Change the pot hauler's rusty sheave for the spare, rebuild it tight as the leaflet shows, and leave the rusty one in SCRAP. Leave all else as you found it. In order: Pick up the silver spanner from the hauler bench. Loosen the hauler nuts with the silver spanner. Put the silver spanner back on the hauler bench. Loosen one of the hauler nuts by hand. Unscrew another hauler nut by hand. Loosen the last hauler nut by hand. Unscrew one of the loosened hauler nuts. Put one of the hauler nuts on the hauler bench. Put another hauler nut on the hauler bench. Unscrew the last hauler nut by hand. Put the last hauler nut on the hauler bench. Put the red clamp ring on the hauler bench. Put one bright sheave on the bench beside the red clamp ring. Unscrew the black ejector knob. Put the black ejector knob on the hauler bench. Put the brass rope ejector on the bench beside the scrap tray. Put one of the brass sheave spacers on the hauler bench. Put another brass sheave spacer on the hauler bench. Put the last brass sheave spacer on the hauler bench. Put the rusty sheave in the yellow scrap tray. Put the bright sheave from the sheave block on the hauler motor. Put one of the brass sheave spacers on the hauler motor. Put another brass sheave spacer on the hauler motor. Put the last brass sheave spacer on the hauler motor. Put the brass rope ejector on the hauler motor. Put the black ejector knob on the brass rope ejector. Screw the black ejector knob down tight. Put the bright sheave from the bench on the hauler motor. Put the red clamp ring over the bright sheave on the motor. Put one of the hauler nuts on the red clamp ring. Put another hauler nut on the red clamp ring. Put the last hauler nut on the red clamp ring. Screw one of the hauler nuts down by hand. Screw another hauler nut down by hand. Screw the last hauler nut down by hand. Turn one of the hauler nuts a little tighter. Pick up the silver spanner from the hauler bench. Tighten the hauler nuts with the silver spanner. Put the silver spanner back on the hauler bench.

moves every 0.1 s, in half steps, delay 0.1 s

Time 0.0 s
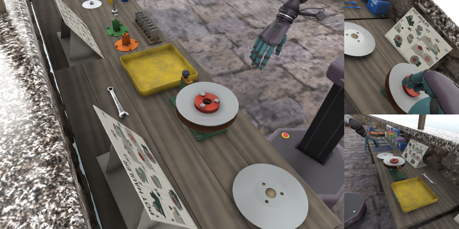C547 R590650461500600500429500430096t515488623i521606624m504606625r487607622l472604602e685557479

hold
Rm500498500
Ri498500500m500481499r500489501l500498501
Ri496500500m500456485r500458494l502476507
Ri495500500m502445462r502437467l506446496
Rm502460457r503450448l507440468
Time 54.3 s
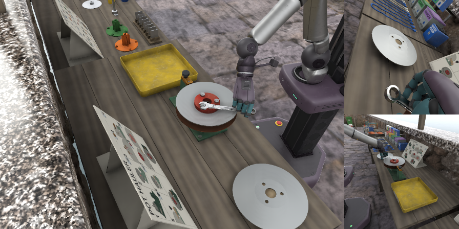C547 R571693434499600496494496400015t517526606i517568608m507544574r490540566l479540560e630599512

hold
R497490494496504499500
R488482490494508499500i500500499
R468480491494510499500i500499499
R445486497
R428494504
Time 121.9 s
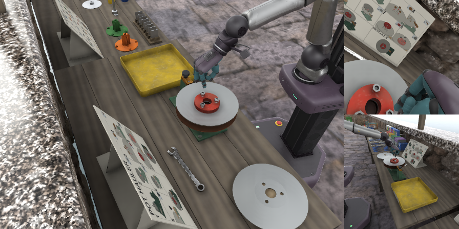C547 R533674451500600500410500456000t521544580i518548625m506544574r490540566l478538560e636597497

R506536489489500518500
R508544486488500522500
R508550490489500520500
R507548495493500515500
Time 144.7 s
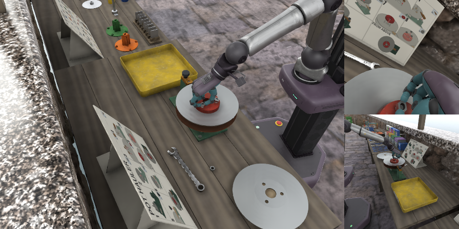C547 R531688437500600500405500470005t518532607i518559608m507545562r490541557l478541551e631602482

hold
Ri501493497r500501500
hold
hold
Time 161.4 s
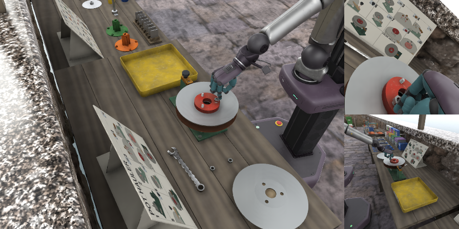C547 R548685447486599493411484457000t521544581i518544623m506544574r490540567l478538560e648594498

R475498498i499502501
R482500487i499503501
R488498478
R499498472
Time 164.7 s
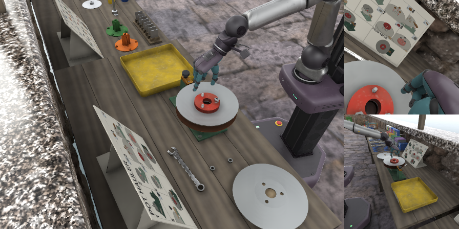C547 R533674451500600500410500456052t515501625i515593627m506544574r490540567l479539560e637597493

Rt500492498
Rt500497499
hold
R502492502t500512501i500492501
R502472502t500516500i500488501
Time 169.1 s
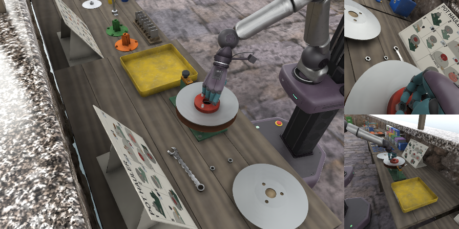C547 R545689444500600500461500408005t517531606i518559608m506543574r490540566l479539559e628600497

Rm500500497r500500497
Rt500506498i501492497m500500497r500500497l501501498
Rt500506497m500500497r500500497l500500498
Rm500500497r500500497l500500498
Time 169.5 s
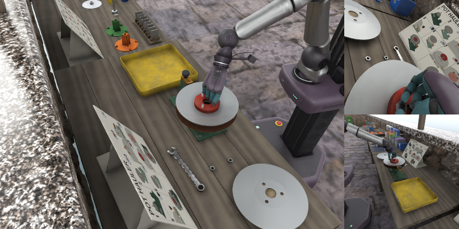C547 R545689444500600500461500408005t518532607i518560608m506543570r490540562l479540556e628600497

Rm500500497r500500497l500500498
hold
Rm500500497r500501498l500501498
R500500502
hold
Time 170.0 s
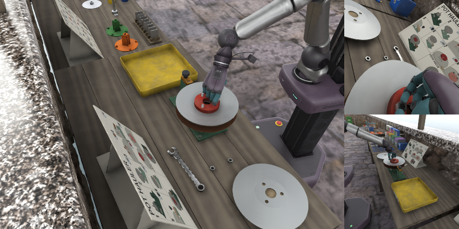C547 R545689444500600500461500408005t518532607i518560608m506543565r490540558l479540553e628600497

Ri502492496m500501498r499501498l500501498
hold
hold
R502498502m500501499r500502499
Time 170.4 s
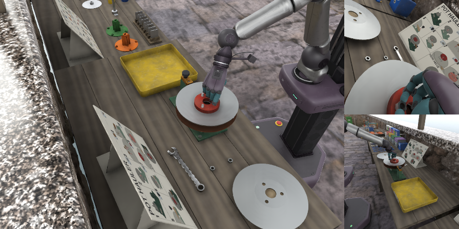C547 R545689444500600500461500408005t518532606i519560608m506544563r490541556l478542551e628600497

R502494502
R502492502498500500500
R502488502
hold
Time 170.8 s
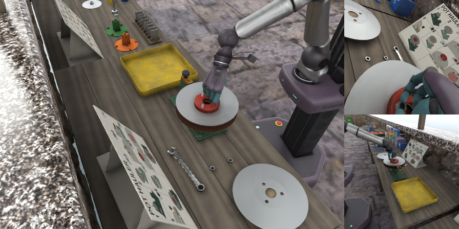C547 R545688444500600500461500408005t518532606i519560608m506545562r490543555l478542551e628600497

hold
hold
hold
R502476500500504500500
R509456492500508500500
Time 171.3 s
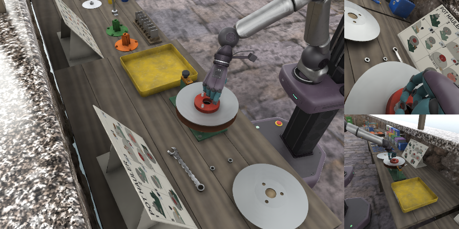C547 R545687444500600499461499408005t518532606i519560608m506545562r490543555l478542551e629600497

R529450469500514500500
R553460442500518500500
R574476414500522500500
R586488400500524500500
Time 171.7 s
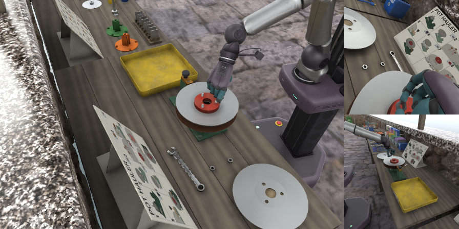C547 R549681439500600500454500411005t518532606i519560608m506545562r490543555l478542551e634598497

R593496393500524500500
R595500392500524500500
R592520397500526500500
R583542406500528500500
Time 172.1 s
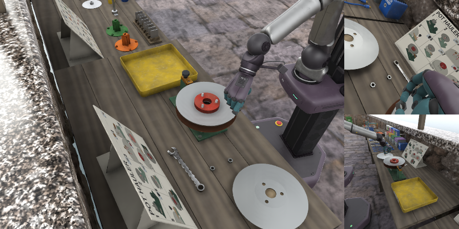C547 R563680422500600500443500418005t518532606i519560608m506545562r490543555l478542551e642596494

R563578430498528500500
R541608454498528500500
R521628478498526500500
R509638492500524500500
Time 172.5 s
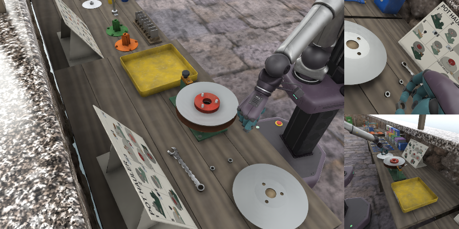C547 R572695410500600500430500428005t518532606i519560608m506545562r490543555l478542551e644598485

R504634499500522500500
R502622502500520500500
R503598504500516500500
R501576504500512500500
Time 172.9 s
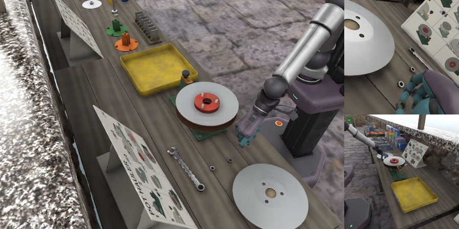C547 R573715410500600500423500436005t518532606i519560608m506545562r490543555l478542551e641603473

R501556504
R500544502
R502530502
hold
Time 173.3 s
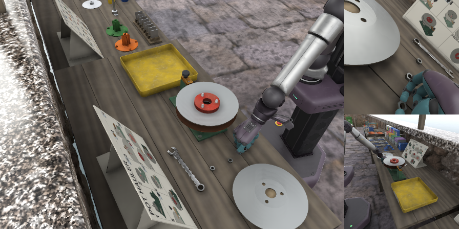C547 R572723410501600500421501439005t518532606i519560608m506545562r490543555l478542551e639606467

hold
hold
R500498502
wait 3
Rt500503499i500496498
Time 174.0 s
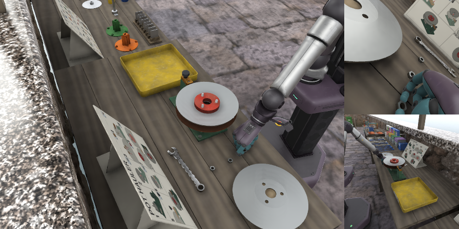C547 R573724410501600500421501439005t518532606i519560608m506545562r490543555l478542551e638606467

Rt500499500i500499500
Rt500498500i500502500
Rt500496500i500504500
Rt499492500i499510499m500499503r500499502l500499501
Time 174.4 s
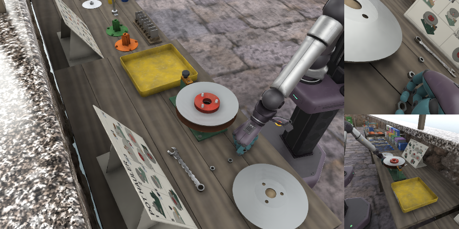C547 R572724410501600500421501439009t518530607i519562609m506545562r490543555l478542551e638606467

Rm500499506r500498506l501498505
Rt499497500i499505500r500499504l500499504
Ri499501500m500500506r500497504l501498504
Rm500500506r500498504l500499504
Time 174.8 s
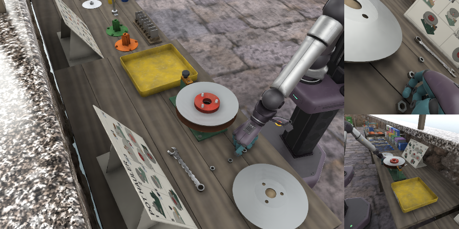C547 R572724410501600500421501439018t517524607i518570608m506544568r490541560l478540555e638606467

Rl501499504
R500486502i500499500m500500503
R500466502r500500502
R500434502498498500500
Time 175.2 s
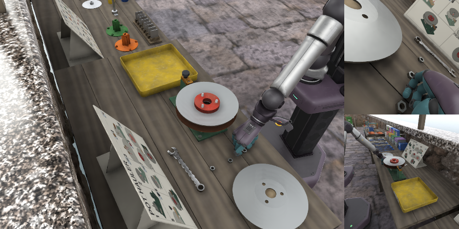C547 R572723410501600500421501439017t517524607i517569608m506544574r490539564l479539559e638606467

R502404502498496500500r500501501
R502382502500494500500r500501501e542462558
R503366504500492500500e545464563
R502358502500490500500
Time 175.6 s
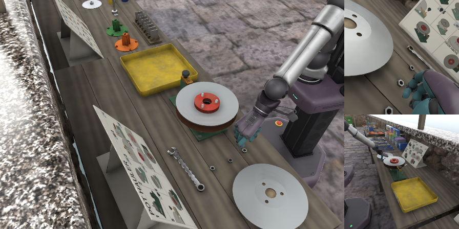C547 R572707410500600500423500437017t517524607i517569608m506544574r490540566l479539559e645600476

R502354502500490500500
R509358492500490500500
R524368474500490500500
R542394448500490500500
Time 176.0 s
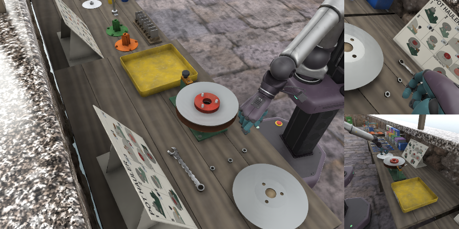C547 R573687409500600500426500433017t517524607i517569608m506544574r490540566l479539559e649597483

R561428420500490500500
R574460402500490500500
R583482390500490500500
R586492386500490500500
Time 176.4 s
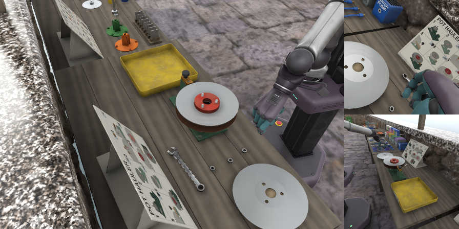C547 R582676397500600500429500429017t517524607i517569608m506544574r490540566l479539559e652596485

R588498385500492500500
R588498385498492500500
R588498385498492500500
R586498386498490500500
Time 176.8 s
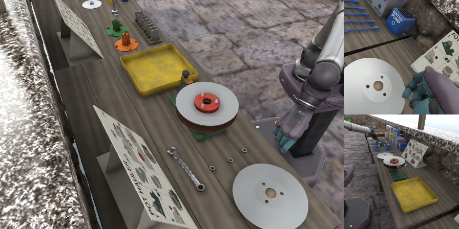C547 R596676376500600500433500426017t517524607i517569608m506544574r490540566l479539559e655600474

R586498386500490500500e524536425
R586500386500490500500
R588498385498492500500
R586498388498492500500
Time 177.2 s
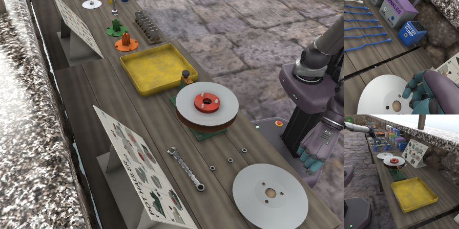C547 R607676360500600500437500423017t517524607i517569608m506544574r490540566l479539559e657604465

R581498395498492500500
R566504413
R548514439500494500500
R530518464
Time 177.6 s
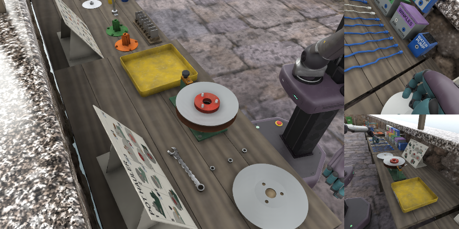C547 R619676344500600500440500420017t517524607i517569608m506544574r490540566l479539559e659612453

R515512483
hold
hold
R500500502
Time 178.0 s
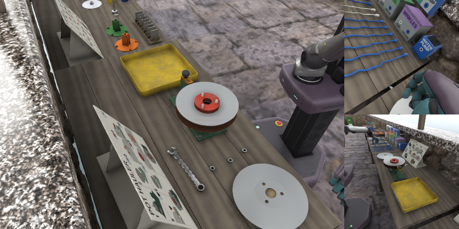C547 R622678340500600500441500419017t517524607i517569608m506544574r490540566l479539559e660615450

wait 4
B502496500
B505490500
B509482500
B513474500
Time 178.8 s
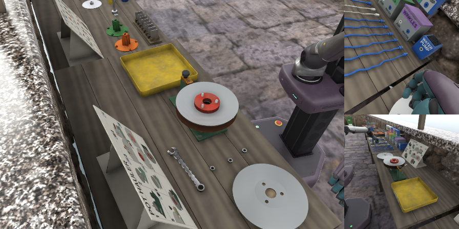C547 R621678341500600500441500419017t517524607i517569608m506544574r490540566l479539559e659615451

B516466500
B520460500
B523454500
B526449500
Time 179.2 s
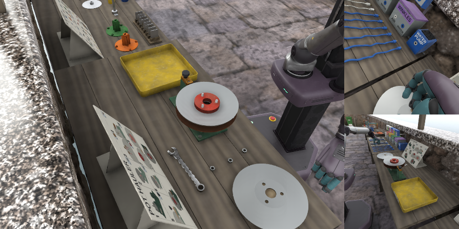C547 R610678355500600500441500420017t517524607i517569608m506544574r490540566l479539559e647615466

B527444500
B529440500
B531436500
B533434500
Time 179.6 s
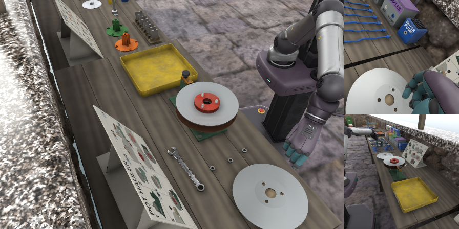C547 R594678375500600500441500419017t517524607i517569608m506544574r490540566l479539559e630615487

B533433499
B533432499
B533433500
B533434500
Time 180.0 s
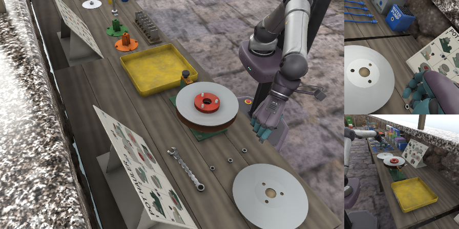C547 R574678399500600500441500420017t517524607i517569608m506544574r490540566l479539559e610615511

B531436500
B530439500
B528443500
B526448500
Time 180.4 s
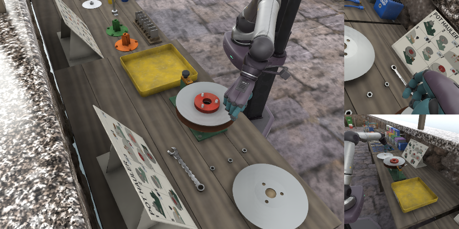C547 R556678421500600500441500420017t517524607i517569608m506544574r490540566l479539559e592615533

B523453500
B520459500
B517465500
B513472500
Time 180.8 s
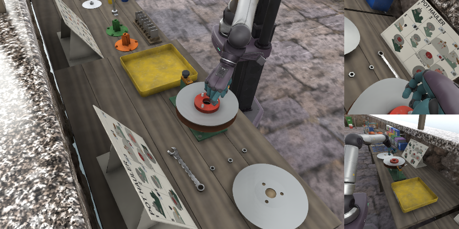C547 R544678436500600500441500420017t517524607i517569608m506544574r490540566l479539559e582615545

B510480500
B506488500
hold
hold
